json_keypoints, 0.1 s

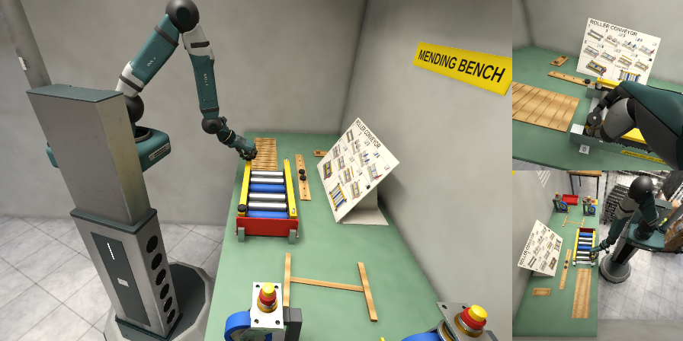R 341 -333 120, 45 3 -89, 8 -100 1, 12, tips 7 29 123, 15 68 126, 6 45 62. Base. Camera -600 -672 654, 81 26 -52, 32 -95 2
{"arm": {"points": [286.0, -336.7, 226.8, 339.2, -316.9, 119.8, 341.9, -349.1, 120.1], "thumb": [7.3, 28.9, 123.2], "index": [15.5, 67.8, 125.8], "middle": [6.4, 44.7, 62.5]}, "base": [0.0, 0.0, 0.000]}

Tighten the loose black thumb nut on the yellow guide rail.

{"arm": {"points": [283.0, -338.1, 225.8, 335.9, -314.8, 118.8, 339.0, -354.9, 119.1], "thumb": [9.1, 20.9, 123.2], "index": [15.1, 74.3, 125.2], "middle": [6.4, 44.2, 63.9]}}
